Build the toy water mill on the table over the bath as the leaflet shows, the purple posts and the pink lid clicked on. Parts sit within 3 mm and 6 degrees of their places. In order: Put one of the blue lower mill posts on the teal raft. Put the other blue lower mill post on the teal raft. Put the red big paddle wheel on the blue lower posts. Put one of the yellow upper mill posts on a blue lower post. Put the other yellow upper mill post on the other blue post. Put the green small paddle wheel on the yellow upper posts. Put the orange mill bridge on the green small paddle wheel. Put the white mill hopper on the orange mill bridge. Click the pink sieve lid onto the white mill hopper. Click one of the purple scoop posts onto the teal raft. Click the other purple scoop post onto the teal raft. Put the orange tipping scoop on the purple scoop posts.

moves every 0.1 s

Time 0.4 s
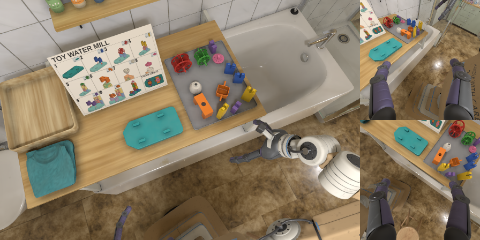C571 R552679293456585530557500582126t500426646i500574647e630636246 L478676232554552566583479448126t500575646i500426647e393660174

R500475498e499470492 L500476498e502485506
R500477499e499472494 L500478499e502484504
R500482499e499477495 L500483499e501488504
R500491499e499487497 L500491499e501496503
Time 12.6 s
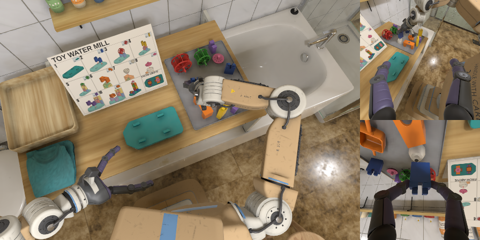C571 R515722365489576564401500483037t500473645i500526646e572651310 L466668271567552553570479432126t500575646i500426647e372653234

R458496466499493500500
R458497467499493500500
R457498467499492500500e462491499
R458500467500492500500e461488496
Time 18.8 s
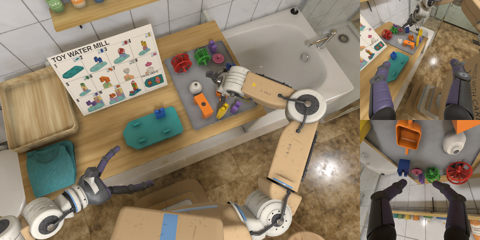C571 R545723378503577564400500506056t500463646i500536646e585649306 L466668271567552553570479432126t500575646i500426647e372653234

R541502531500509500500
R534508527501507499500
R524516521501505499500
R514519513501503500500
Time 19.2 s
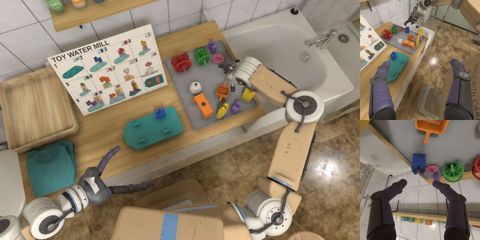C571 R559728389510577563401500515056t500463646i500536646e586654306 L466668271567552553570479432126t500575646i500426647e372653234

R506517507
R500511502
hold
R499500498
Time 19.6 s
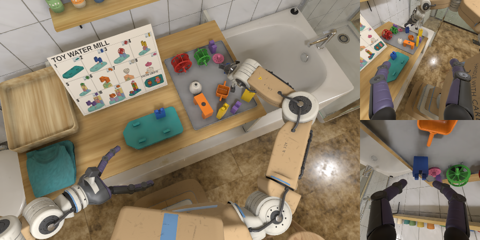C571 R559733391510577564401500515056t500463646i500536646e586657307 L466668271567552553570479432126t500575646i500426647e372653234

hold
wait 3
R498497498
hold
R498498498
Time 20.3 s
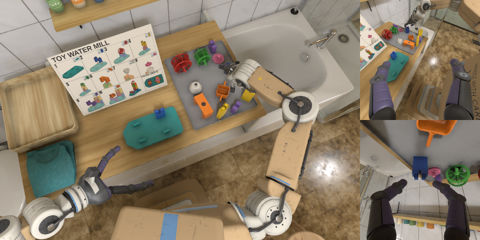C571 R559732391510577564401500515056t500463646i500536646e586657307 L466668271567552553570479432126t500575646i500426647e372653234

R499498498
hold
R500499499
R500506503
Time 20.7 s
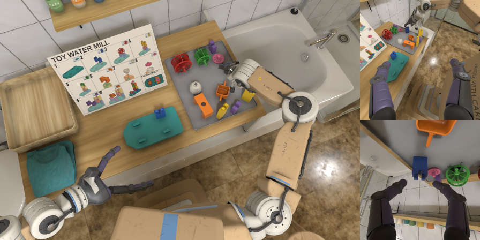C571 R559733391510576564401500515056t500463646i500536646e586657307 L466668271567552553570479432126t500575646i500426647e372653234

R501515508500501499500
R502521512e481512508
R502521512
R501515509t500507499i500490499
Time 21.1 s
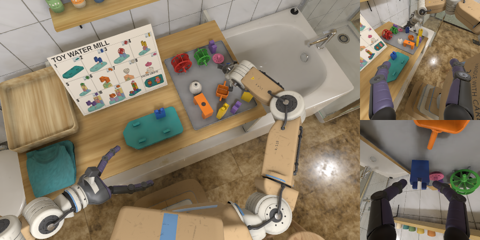C571 R560742396511577563401501516056t500463646i500535646e580661310 L466668271567552553570479432126t500575646i500426647e372653234

R501510505t500503500i500498501
R500504502t500511498i500486498
Rt500499500i500503500
Rt500497500i500504500
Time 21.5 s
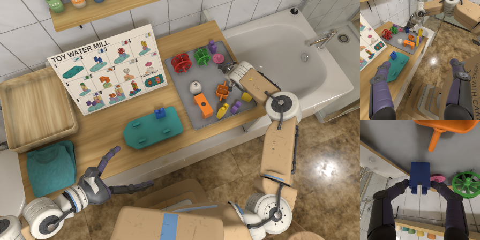C571 R560744397511577563401501516044t500469646i500530646e578664310 L466668271567552553570479432126t500575646i500426647e372653234

Rt500503500i500495500
Rt500520495i500472492
Rt500532488i500456480
Rt500534485i500453474
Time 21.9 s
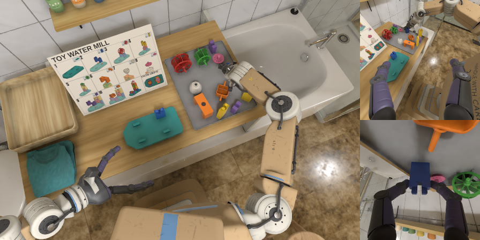C571 R560744397511576563401501516037t500472645i500526646e578664310 L466668271567552553570479432126t500575646i500426647e372653234

R500497498
R500489498t500534484i500453473
R499480498t500534485
R496471495500499500500
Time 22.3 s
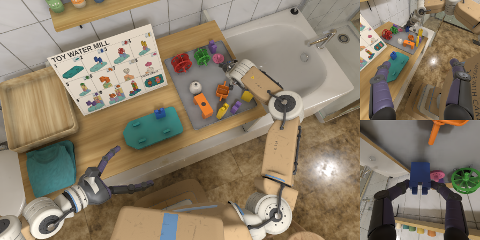C571 R560739397511576564401500516037t500473645i500526646e579662310 L466668271567552553570479432126t500575646i500426647e372653234

R491465489500498500500
R482468479500496500500
R473474469500494500500
R466480463500493500500
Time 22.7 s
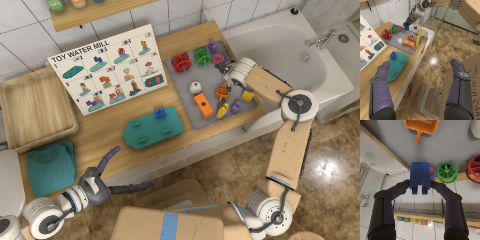C571 R551727388506576565400500509037t500473645i500526646e584655308 L466668271567552553570479432126t500575646i500426647e372653234

R463486460500492500500
R462490458499492500500
R462491458499492500500
R461492457499492500500e484489503
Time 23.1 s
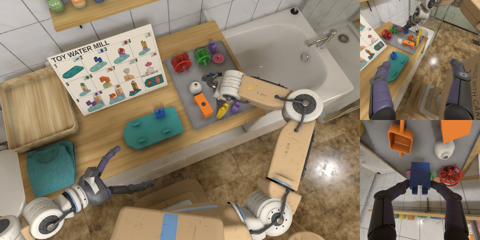C571 R535723371498576565400500498037t500473645i500526646e584651307 L466668271567552553570479432126t500575646i500426647e372653234

R460493457500492500500e479488504
R461495457500492500500e475490505
R461495457499492500500e472491505
R461496458499491500500e466486503
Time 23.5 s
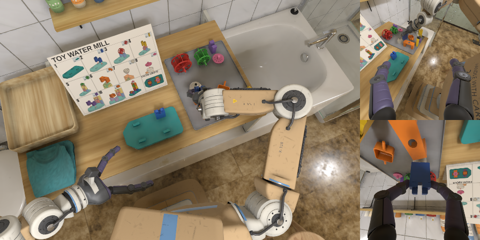C571 R519722354491576564401500486037t500473645i500526646e575646308 L466668271567552553570479432126t500575646i500426647e372653234

R460497457499491499500e459480500
R461498457499492499500e453476496
R462499457499492500500e452480493
R462500457500492500500e452483491
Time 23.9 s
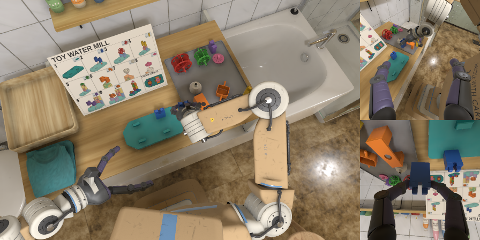C571 R502721337483576562403500474037t500473645i500526646e556637307 L466668271567552553570479432126t500575646i500426647e372653234

R463503458500492500500e449486487
R466507462499492500500e454493487
R470511466499493500500
R479518475499495500500
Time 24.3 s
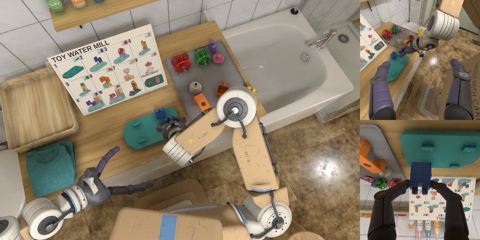C571 R488725322477577560407500464037t500473645i500526646e536634302 L466668271567552553570479432126t500575646i500426647e372653234

R488523485500497501500
R495522493
R500517497500499500500
R502509498
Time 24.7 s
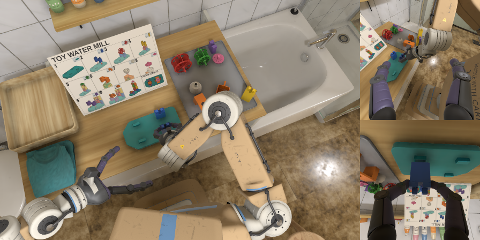C571 R485734319476577560407500462037t500473645i500526646e529641302 L466668271567552553570479432126t500575646i500426647e372653234

hold
hold
hold
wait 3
R502499500
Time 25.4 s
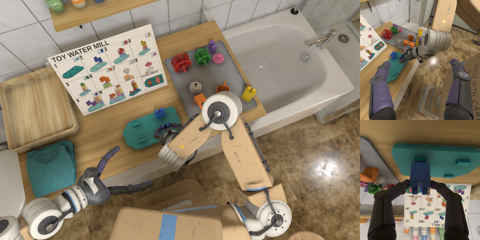C571 R486734319476577560407500462037t500473645i500526646e528642302 L466668271567552553570479432126t500575646i500426647e372653234

hold
hold
hold
R502500499
R502501499
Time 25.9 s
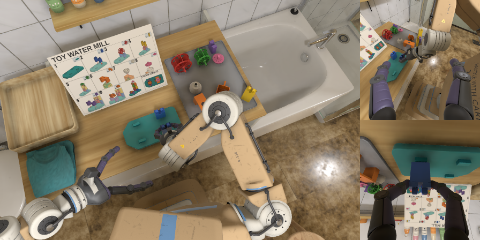C571 R486735320476577559407500462037t500473645i500526646e529642303 L466668271567552553570479432126t500575646i500426647e372653234

R501502499
R501503499
R501504499
R501505499
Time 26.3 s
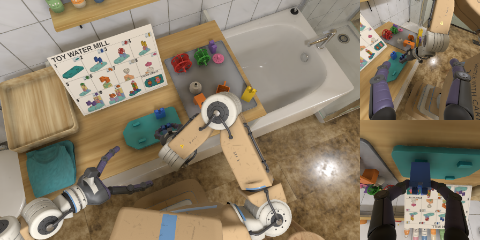C571 R486737320476577560407500462037t500473645i500526646e528644303 L466668271567552553570479432126t500575646i500426647e372653234

R501505499
R502505499
R501504499
R501504499
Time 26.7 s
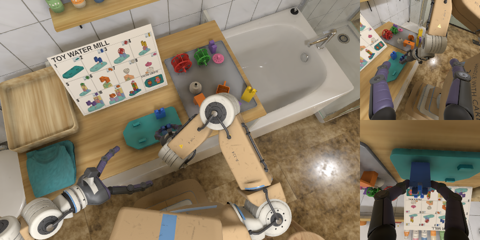C571 R486739320476577560407500462037t500473645i500526646e528646304 L466668271567552553570479432126t500575646i500426647e372653234

R502503499
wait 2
Rt500530488i500456477
Rt500514496i500478493
Rt500499500i500500501
Rt500498500i500502500
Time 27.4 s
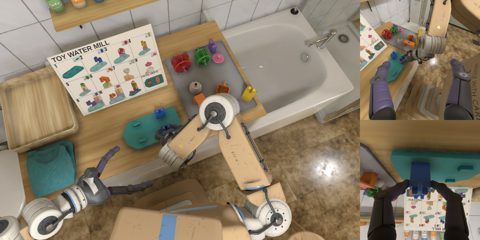C571 R486740319476577560407500462040t500471645i500528646e527647304 L466668271567552553570479432126t500575646i500426647e372653234

R501500500t500496500i500504500
hold
hold
Rt500499500i500502500
R501498498t500498500i500502500
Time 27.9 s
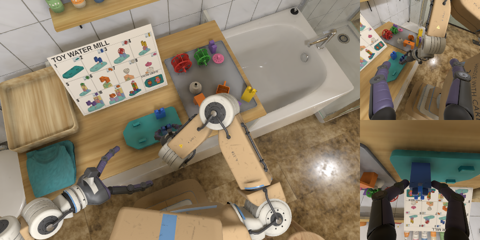C571 R486740320476577559407500462047t500468645i500532646e528647304 L466668271567552553570479432126t500575646i500426647e372653234

R502493495t500498501
R504485492
R505477490e498474489
R505471492t500502500i500498500e500465485
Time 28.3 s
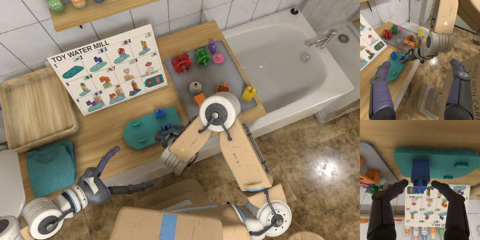C571 R487734317476576560407500462050t500466646i500533646e527641301 L466668271567552553570479432126t500575646i500426647e372653234

R506470501501500500500t500512500i500489500e513470492
R508474514t500512500e528481503
R511480529501500501500t500512500i500489500e541492512
R513485542t500505500i500489500e549500516
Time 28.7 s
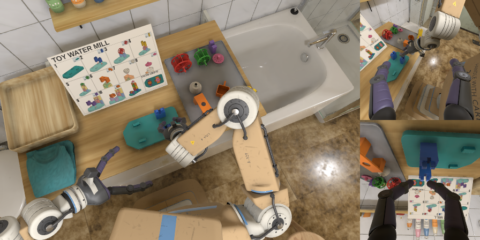C571 R491724325475576561407500462025t500480646i500521646e536632301 L466668271567552553570479432126t500575646i500426647e372653234

R514490549501500501500t500505500i500496500e550507516
R514492552t500505500i500496500
R513494553502500501500t500505498i500494498
R513496552t500501500i500499500e536522511
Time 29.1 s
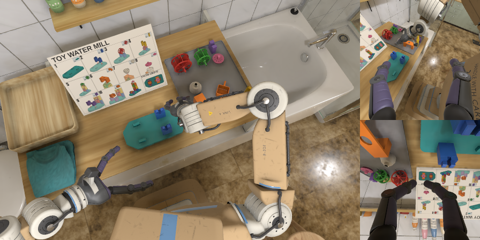C571 R496721347475574562407500462012t500486645i500514646e556635306 L466668271567552553570479432126t500575646i500426647e372653234

R513497552502500501500t500506498i500491497e530523509
R513497553502500501500t500499501i500501501
R512498553503500501500t500505498i500492497e515521506
R512499552t500497501i500503502e510522506
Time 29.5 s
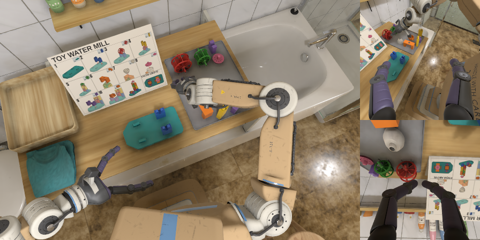C571 R501721370475573563407500463005t500488644i500510644e566644309 L466668271567552553570479432126t500575646i500426647e372653234

R512500551502500501500t500498501e502518505
R510501548502499501500
R507503542
R504504535502500501500e488521505
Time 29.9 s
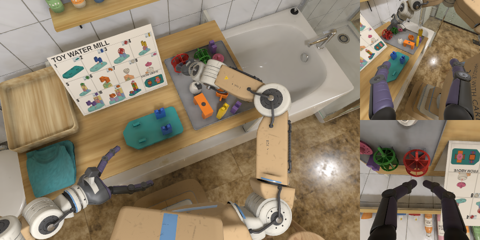C571 R506722390474572564408500462012t500485646i500514647e565650311 L466668271567552553570479432126t500575646i500426647e372653234

R501506524e487520505
R499509514
R497506506
R499503501501500500500
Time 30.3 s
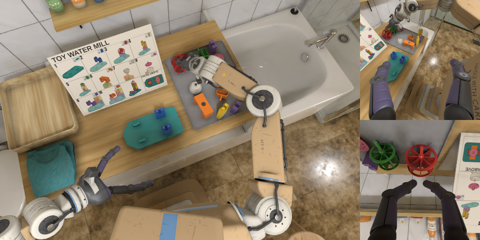C571 R506725396473571565407500462012t500485646i500514647e561656312 L466668271567552553570479432126t500575646i500426647e372653234

R499499498
hold
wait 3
R499499498
hold
